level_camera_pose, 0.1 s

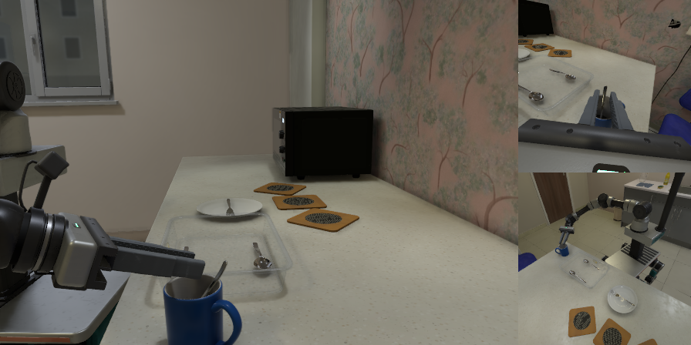R -98 221 507, 79 37 49, 52 0 -85, 24. Camera 349, 0 19 98, 100 2 0
R475555377579537549552500415024

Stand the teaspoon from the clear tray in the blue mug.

R467546371579537549553500415024
